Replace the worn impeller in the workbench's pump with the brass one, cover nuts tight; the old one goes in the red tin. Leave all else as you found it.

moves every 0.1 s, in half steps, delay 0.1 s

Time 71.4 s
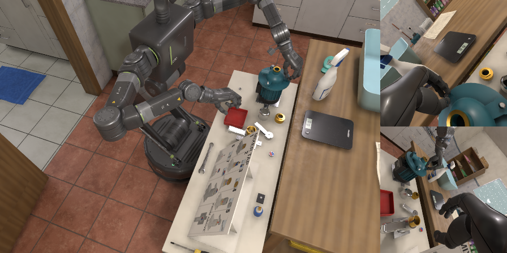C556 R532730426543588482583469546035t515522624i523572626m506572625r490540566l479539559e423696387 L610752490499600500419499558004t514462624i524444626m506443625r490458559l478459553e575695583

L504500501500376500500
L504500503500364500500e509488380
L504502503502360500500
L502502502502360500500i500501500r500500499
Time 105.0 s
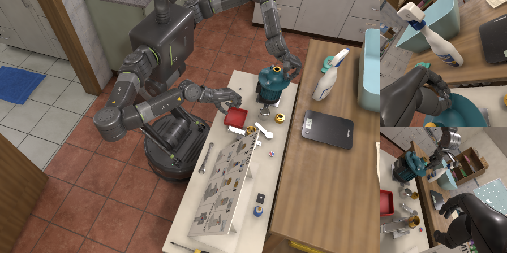C556 R532730426543588482583469546035t515522624i523572626m506572625r490540566l479539559e423696387 L611752490500600500403500478007t515467625i524445625m507444626r490460560l479461555e575680562

L500498502500388500500i500502500r500499498l500499499
L500498502500386500500e489526403
L500500502500388500500
L502500502500388500500
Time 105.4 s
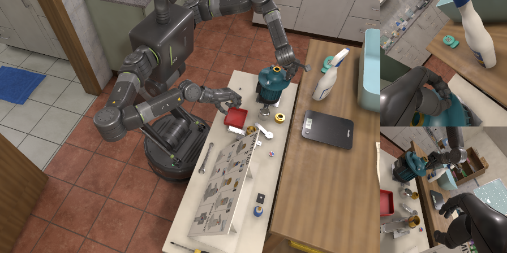C556 R532730426543588482583469546035t515522624i523572626m506572625r490540566l479539559e423696387 L611752490500600500442500419007t515467625i524445625m507444626r490459559l479460554e574683544

L500500502500406500500
L500500502500440502500
L500500502500472502500
hold
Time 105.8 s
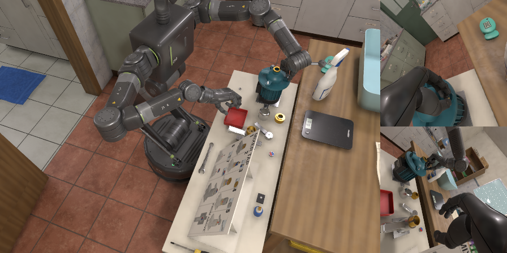C556 R532730426543588482583469546035t515522624i523572626m506572625r490540566l479539559e423696387 L611752490500600500491500400007t515466625i524445625m507443626r490459559l479460553e572690532

hold
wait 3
Lt502489496i499503498m499508496r500499499l500499499
Lt503485495i498505498m499510495
Lr500499498l500499498
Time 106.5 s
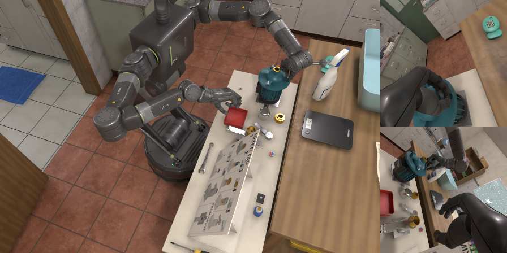C556 R532730426543588482583469546035t515522624i523572626m506572625r490540566l479539559e423696387 L611752490499600500493500400006t515465624i524446625m507444626r490459558l478459553e572691531

hold
L499496504r500499499
Lt501486495
L500496502
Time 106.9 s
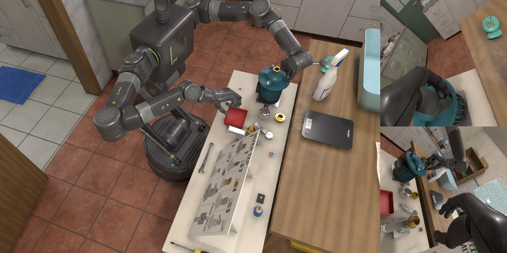C556 R532730426543588482583469546035t515522624i523572626m506572625r490540566l479539559e423696387 L611752490499600500493500400005t516465624i523446625m507444626r490458556l478459551e572691531

L500496502t500490497i500503499m499507497r499499499
hold
Lt499490497
L500496502
L500494502
hold
L499494504
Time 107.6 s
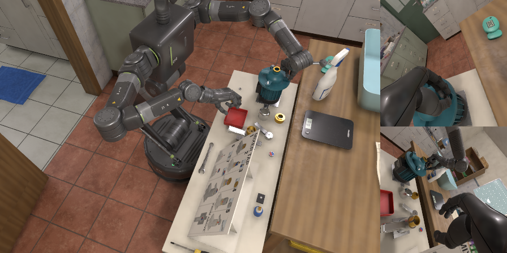C556 R532730426543588482583469546035t515522624i523572626m506572625r490540566l479539559e423696387 L611752490499600500493500400006t516465624i524446625m506444626r490457556l478458551e572690531

L499492504t499488496m499509495
Lt499487495i499504498m499510495
Lt499486495i499504498
L500498502t501492498i499503499m500506498
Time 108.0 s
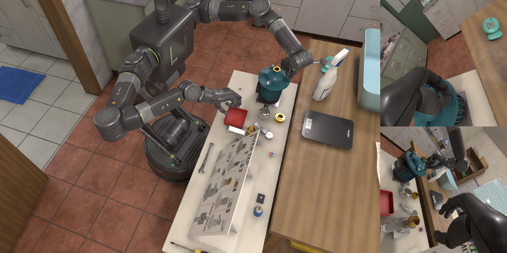C556 R532730426543588482583469546035t515522624i523572626m506572625r490540566l479539559e423696387 L611751491500600500493500400000t515460623i523448624m506446625r490457556l478458551e572690532

Lt501495499i500501500m500504498
Lt500499500i500499501m500503499
L500500502r500500501
L500502502500502498500t500501500i500498500m500502499l500500501
L498504502500508498500t500505500i501495500m501497499r500500503l501501504
L498506502500532500500t500509501i501490501m501492500r500501504l501502507e505484519
L500504502500568500500t499511502i500490501m500491501r500502505l500501504
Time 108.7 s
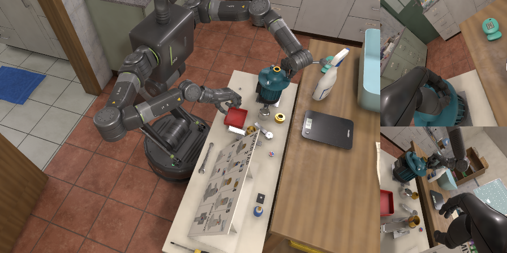C556 R532730426543588482583469546035t515522624i523572626m506572625r490540566l479539559e423696387 L611751490500600500491500400000t516460623i523446624m506445625r490457557l478459553e572690532

L497502504500598500500t499512503m500493501e512458565
L497500504500612500500t499509502i500497500r500500502l500500502
L497498504500614502500t500502500r500500502e511464587
L499500504500612502500t500499500r500500502
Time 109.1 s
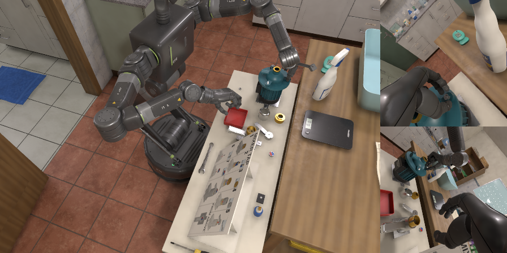C556 R532730426543588482583469546035t515522624i523572626m506572625r490540566l479539559e423697387 L611752490500600500442501419021t515472625i523436625m506436626r490459562l478460557e573683542

L499502504498612500500r500500502e507482596
L499502504498612500500t500499500r500500502
L498500502498590500500r500501501l501501501
L498500502500550500500r500501501
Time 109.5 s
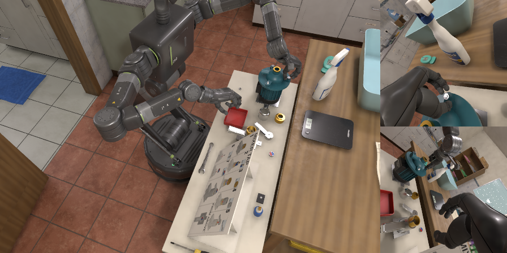C556 R532730426543588482583469546035t515522624i523572626m506572625r490540566l479539559e423697387 L611752490500600500402500479020t515471625i524436625m506436626r490459565l478460559e575680560

Lt500494500i500505500m500506500
L500498500500502500500
Lt500494500i500505500m500506500
Lt500494500i500505500m500506500
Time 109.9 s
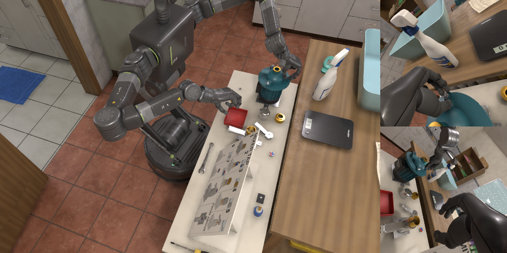C556 R532730426543588482583469546035t515522624i523572626m506572625r490540566l479539559e423697387 L610752490500600500400500502013t515467625i524439625m506440626r490460566l479461560e575681566

Lt500499500i500505500m500506500
L499500504t500499499i500506500m500501499
Lt501492497i499502499m500503498l500500499
Lt501485496i499503498m499504498r500500497l500500498
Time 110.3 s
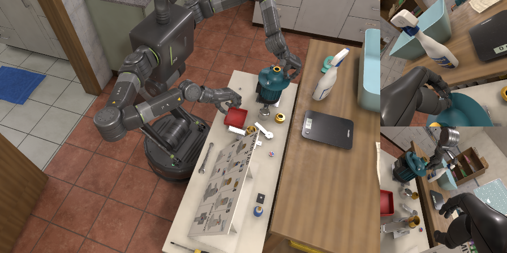C556 R532730426543588482583469546035t515522624i523572626m506572625r490540566l479539559e423697387 L611752490500600500400500501008t515467625i524444626m507444626r490460566l479461560e575681566

Lt502483495i498505497m499506497l501500497
Lt501486496r500500497l501499497
Lt502486495i498507497r500500497
Li498508497r500500497l501499498
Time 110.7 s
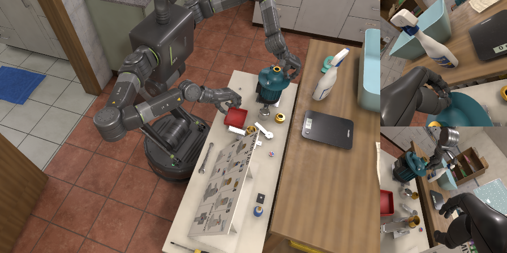C556 R532730426543588482583469546035t515522624i523572626m506572625r490540566l479539559e423697387 L610752490500600500400500501005t515463625i524442626m506445625r490460563l479461557e575681566

L502498502t502485495m500506497r500500497l500500498
Lr500499497l500500498
L502496502l500500498
Lr500499497l500499498
